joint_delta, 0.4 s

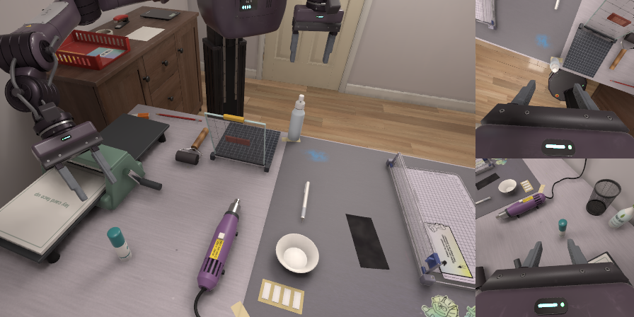R joints 13 84 -14 67 -52 23 54, 537 -608 141, 65 23 -72, 34 -94 0, 51. L joints 132 6 -113 94 -69 40 147, 448 -25 271, 0 0 -100, -50 -87 0, 77. Torso joints 689. Camera 995 -544 564, -64 36 -67, 47 88 2

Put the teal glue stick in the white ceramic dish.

R604428468434475434468500 L500501501503500498501500
